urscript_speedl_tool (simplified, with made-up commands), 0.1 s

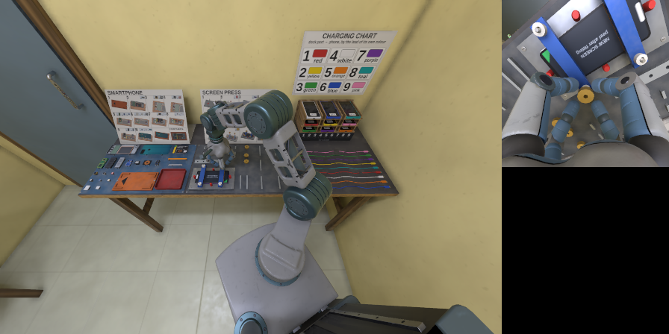R -145 651 535, 0 100 0, -21 0 98, 35, tips 0 -27 158, 26 0 157, 0 27 158, -26 0 158. Base. Head -27 52. Camera 717, 0 79 62, 100 0 0

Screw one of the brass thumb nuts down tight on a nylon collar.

speedl(in_tool([0.002, 0.005, 0.001, 0.00, 0.01, -2.07]), a=5)
rq_move(200)
set_thumb([0.000, 0.000, 0.000])
set_index([0.000, 0.000, 0.000])
set_middle([0.000, 0.000, 0.000])
set_ring([0.000, 0.000, 0.000])
set_base([0.000, 0.000, 0.00])
set_head([0.00, 0.00])
